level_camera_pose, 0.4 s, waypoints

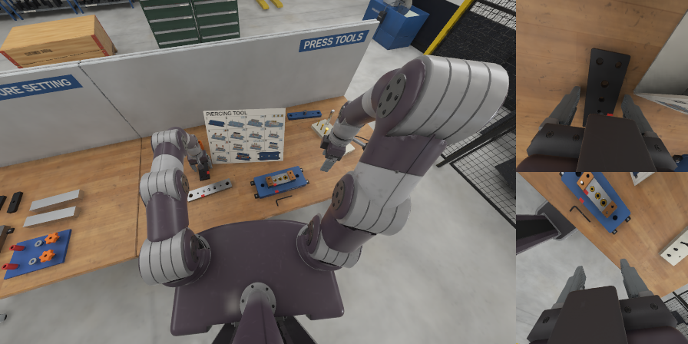R 261 549 370, 0 100 0, 29 0 96, 66. L -317 846 523, 0 100 0, 97 0 26, 78. Base. Camera 863, 0 86 50, 100 0 0
R565637342500600500529500596066 L421711381500600500597500526078 B500500500

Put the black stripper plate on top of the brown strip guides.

R565637342500600500528500596066 L421712381500600501596500527078 B500501500
